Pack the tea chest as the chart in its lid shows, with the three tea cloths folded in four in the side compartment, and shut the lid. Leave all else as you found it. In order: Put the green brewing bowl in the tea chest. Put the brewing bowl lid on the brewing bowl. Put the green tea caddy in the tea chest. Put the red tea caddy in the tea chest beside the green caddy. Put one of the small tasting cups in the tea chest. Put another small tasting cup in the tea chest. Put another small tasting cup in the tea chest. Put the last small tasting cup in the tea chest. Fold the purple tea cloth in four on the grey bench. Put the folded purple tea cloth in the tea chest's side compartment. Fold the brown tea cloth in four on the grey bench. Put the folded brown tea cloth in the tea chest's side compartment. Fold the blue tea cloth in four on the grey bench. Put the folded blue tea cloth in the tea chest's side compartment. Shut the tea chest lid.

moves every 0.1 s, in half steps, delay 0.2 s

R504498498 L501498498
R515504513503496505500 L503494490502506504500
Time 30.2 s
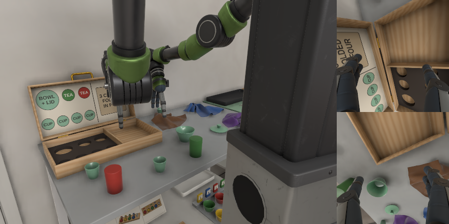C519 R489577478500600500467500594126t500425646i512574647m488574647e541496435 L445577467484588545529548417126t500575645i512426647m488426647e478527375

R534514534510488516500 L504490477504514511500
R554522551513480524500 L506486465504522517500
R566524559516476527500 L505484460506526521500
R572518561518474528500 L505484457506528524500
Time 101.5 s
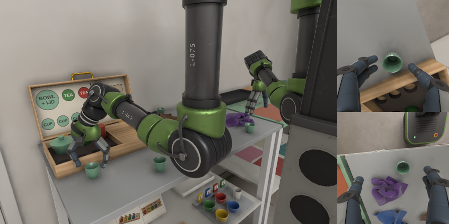C519 R607581492500600500422500438126t500425646i512574647m488574647e602552399 L436600400501600500400501495065t500542645i512459647m488459647e518553344

hold
hold
Lt500496500i500504500m500504500
Lt500488500i500512500m500512500
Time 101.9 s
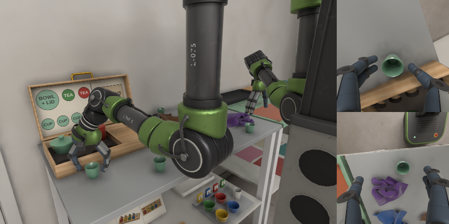C519 R607581492500600500422500438126t500425646i512574647m488574647e602552399 L436601400500600500400500495065t500542645i512459647m488459647e518553344

Lt500488500i500512500
Lt500488500i500512500m500512500
Lt500488500i500512500m500512500
Lt500491500m500509500
Lt500498499i500500499m500503499
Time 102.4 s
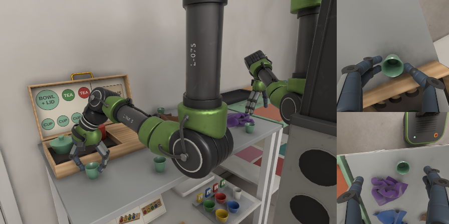C519 R607581492500600500422500438126t500425646i512574647m488574647e602552399 L436601400500600500400500495041t500530645i512472647m488471647e518553344

Lt500495498i500501499m500505498
Lm500504498
Lt500492498i500505499m500507498
Lm500508498
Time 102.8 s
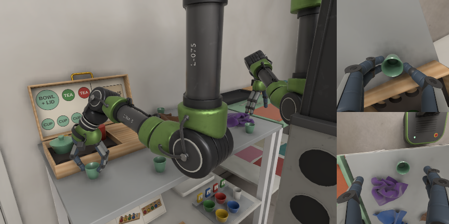C519 R607581492500600500422500438126t500425646i512574647m488574647e602552399 L436601400500600500400500495039t500529646i512473647m488471647e518553344

hold
hold
L500472500
L500446500502498501500
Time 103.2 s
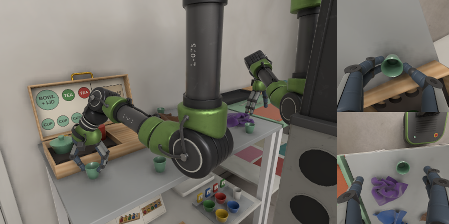C519 R607581492500600500422500438126t500425646i512574647m488574647e602552399 L436601400500600500400500495038t500528645i512474647m488471647e518553344

L499424502
L496418502501500503500
L483424508499504502500
L464436515499510502500
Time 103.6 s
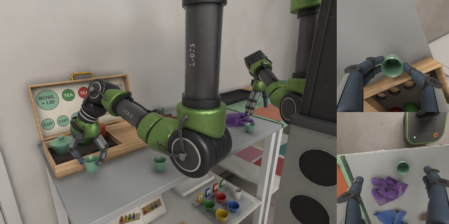C519 R607581492500600500422500438126t500425646i512574647m488574647e602552399 L436593400500600501400500494038t500528645i512474647m488471647e517553344

L446458525500516500500
L433478530500520500500
L426490533500522500500
L423496534500522500500
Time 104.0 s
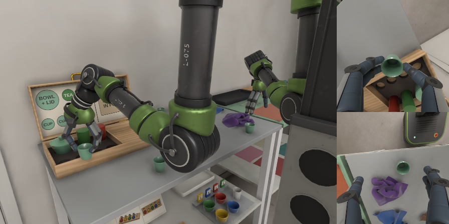C519 R607581492500600500422500438126t500425646i512574647m488574647e602552399 L430584403499600500400499500038t500528645i512474647m488471647e512553348

L423496534500524500500
L426498533500524500500
L426504533502524501500t500492498i500505499m500509498
L430516531502524501500t500491498i500506499
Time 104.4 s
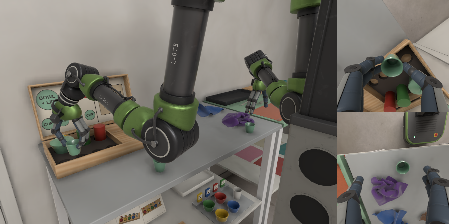C519 R607581492500600500422500438126t500425646i512574647m488574647e602552399 L418583409500600500401500513038t500528645i512474647m488471647e503552356

L447536523t500490498m500510498
L467552514
L484546506
Lt500491498
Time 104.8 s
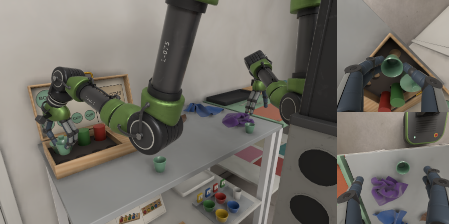C519 R607581492500600500422500438126t500425646i512574647m488574647e602552399 L407587413500600500403500524038t500528645i512474647m488471647e494550361

hold
Lt500494499i500504499m500508499
hold
hold
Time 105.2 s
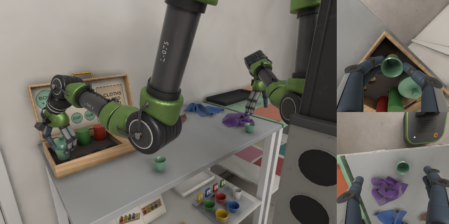C519 R607581492500600500422500438126t500425646i512574647m488574647e602552399 L405592414500600500403500525038t500528645i512474647m488471647e493550361

L504510498500502500500
L504520498
L504520498
hold
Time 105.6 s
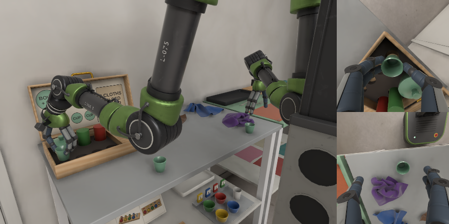C519 R607581492500600500422500438126t500425646i512574647m488574647e602552399 L406593414500600500403500525038t500528646i512474647m488472647e493550361

hold
hold
hold
L501500498
L501504498
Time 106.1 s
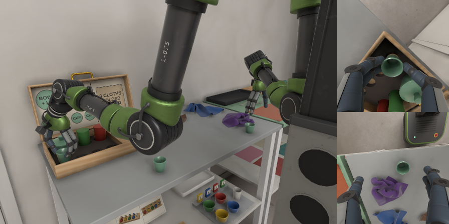C519 R607581492500600500422500438126t500425646i512574647m488574647e602552399 L406595414500600500403500526038t500528646i512474647m488472647e494550361

L501508498
L501510498
L501512498
L501512498
L501512498
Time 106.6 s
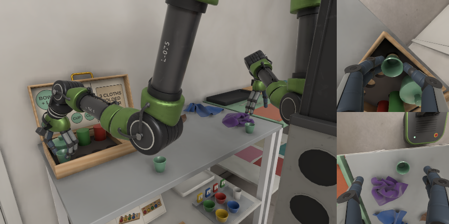C519 R607581492500600500422500438126t500425646i512574647m488574647e602552399 L406596414500600500403500526038t500528646i512474647m488472647e494550361

L501514498
L503514499
L503514499
L501512498499500502500
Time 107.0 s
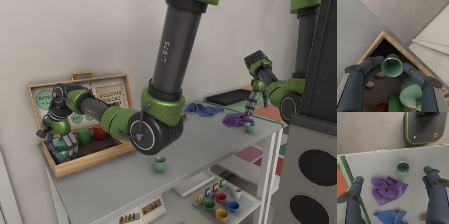C519 R607581492500600500422500438126t500425646i512574647m488574647e602552399 L406598414500600500403500526038t500528646i512474647m488472647e494550361

hold
L501498498500500500500t500491498i500505499m500508498
hold
hold
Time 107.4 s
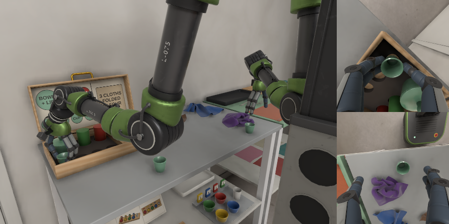C519 R607581492500600500422500438126t500425646i512574647m488574647e602552399 L406600414499600500403499526038t500528646i512474646m488472647e494550361

L501496498m500508498
hold
hold
Lt500495499i500503500m500505499
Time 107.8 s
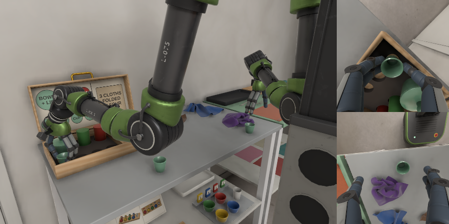C519 R607581492500600500422500438126t500425646i512574647m488574647e602552399 L406600414500600500403500526037t500528645i512474646m488472647e494550361

L503498499t500499500i500501500m500501500
Lt500501500i500499500m500499500
Lt500503500i500498500m500498500
Lt500504500i500496500m500496500
Lt500505500i500494500m500495500
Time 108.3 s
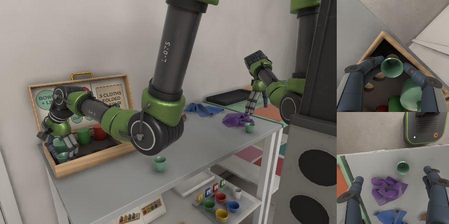C519 R607581492500600500422500438126t500425646i512574647m488574647e602552399 L406599414500600500403500526039t500529646i512473647m488471647e494550360

Lm500497500
Lt500502500
hold
hold
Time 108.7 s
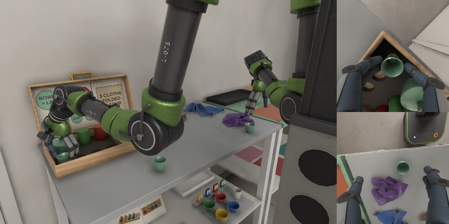C519 R607581492500600500422500438126t500425646i512574647m488574647e602552399 L406599414500600500403500526049t500534646i512468647m488467647e494550360

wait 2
L501484498498500499500
L501468498
L500456500
L501456498
L501466498
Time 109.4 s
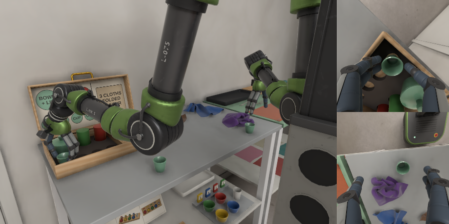C519 R607581492500600500422500438126t500425646i512574647m488574647e602552399 L406598414500600500403500526050t500534646i512467647m488467647e494550361

hold
hold
hold
hold
